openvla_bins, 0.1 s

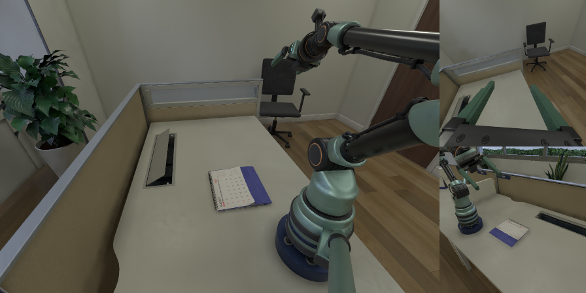R 224 -266 624, -6 -12 99, 96 25 9, 80. Camera 528, 0 -85 -53

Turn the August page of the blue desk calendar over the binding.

128 128 128 128 128 128 255
